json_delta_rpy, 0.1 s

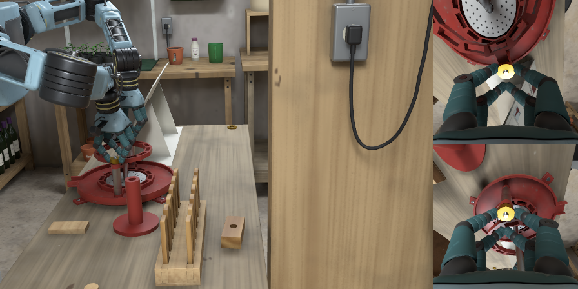R 345 -82 137, 9 16 -98, -88 47 0, 20, tips 18 -17 130, 19 18 130, -19 3 129, -19 -6 129. L 388 126 134, 0 0 -100, -85 53 0, 19, tips 19 18 129, 19 -17 130, -19 -4 131, -19 5 131. Base. Camera 387 -1365 596, 16 93 -33, 98 -18 -3

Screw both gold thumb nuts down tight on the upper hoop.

{"right": {"position": {"x": 1.2, "y": -0.9, "z": 0.0}, "rotation": {"roll": 0.0, "pitch": 0.0, "yaw": -3.0}, "grip": 0.05}, "left": {"position": {"x": 1.2, "y": -0.9, "z": 0.0}, "rotation": {"roll": 0.0, "pitch": 0.0, "yaw": -3.0}, "grip": 0.04}}
